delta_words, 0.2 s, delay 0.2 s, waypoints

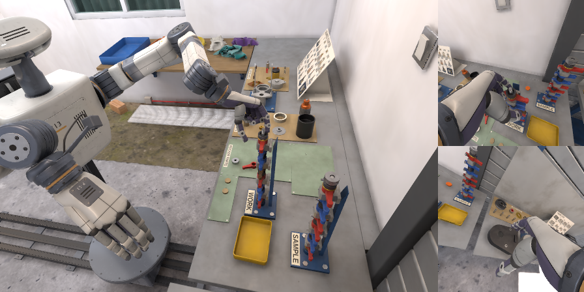R -221 429 258, 0 100 0, 88 0 -48, 96, tips 15 -12 123, 21 106 124, 4 106 125, -13 107 122, -28 104 102. L 66 472 569, 23 87 -45, -90 1 -44, 38, tips 15 -11 125, 15 -84 126, 6 -43 74, -10 -40 66, -21 -39 60. Camera 833, -6 67 74, 100 9 0

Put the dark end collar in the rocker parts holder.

R right 1 tipaway 0 L right 14 down 1 away 7 tipaway 0 close 7t500496500i500505500m500500500l500500500
